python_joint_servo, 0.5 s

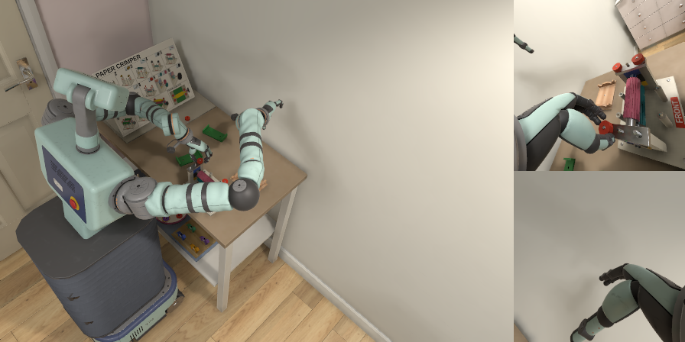R joints 107 81 -84 105 -140 50 -130, 647 -240 313, 47 7 -88, 87 13 48, 81, tips 13 -10 103, 18 89 104, 3 90 105. L joints 75 20 -55 113 77 -107 83, 420 -101 124, 0 -1 -100, -72 69 -1, 26, tips 14 -22 104, 20 -61 106, 5 -61 106. Torso joints 196. Base. Camera -255 -891 1363, 50 38 -78, 69 -72 9
right.servo_j([1.861, 1.408, -1.458, 1.829, -2.440, 0.879, -2.273])
right.gripper.move(0.081)
right.move_thumb(0.013, -0.010, 0.103)
right.move_index(0.018, 0.089, 0.104)
right.move_middle(0.003, 0.090, 0.105)
left.servo_j([1.316, 0.357, -0.968, 1.971, 1.340, -1.861, 1.455])
left.gripper.move(0.026)
left.move_thumb(0.014, -0.022, 0.104)
left.move_index(0.020, -0.061, 0.106)
left.move_middle(0.005, -0.061, 0.106)
torso.move(0.196)
base.move(0.000, 0.000, 0.000)

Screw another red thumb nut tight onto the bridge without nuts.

right.servo_j([1.862, 1.408, -1.458, 1.830, -2.441, 0.880, -2.272])
left.servo_j([1.315, 0.356, -0.968, 1.970, 1.338, -1.860, 1.453])
left.gripper.move(0.017)
left.move_thumb(0.013, -0.021, 0.105)
left.move_index(0.020, -0.049, 0.106)
left.move_middle(0.005, -0.049, 0.106)
